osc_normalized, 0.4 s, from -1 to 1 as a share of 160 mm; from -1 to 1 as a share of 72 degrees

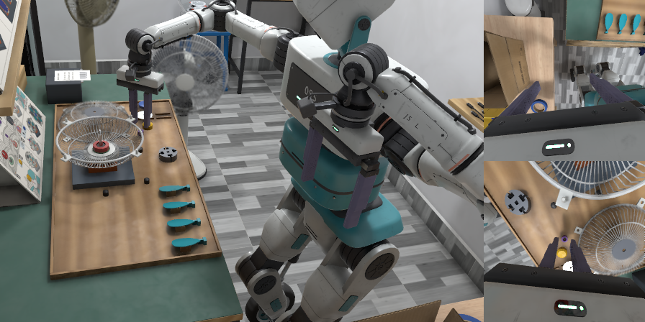R 408 -460 57, 0 0 -100, 73 -69 0, 30. L 281 279 307, 0 0 -100, 0 -100 0, 128. Base. Camera 788 803 865, -42 -70 -58, -89 45 10

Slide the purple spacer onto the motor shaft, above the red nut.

[0.006, 0.001, -0.107, 0.000, 0.000, 0.000, 0.53, 0.000, 0.000, 0.000, 0.000, 0.000, 0.000, -1.00, 0.000, 0.000, 0.000]
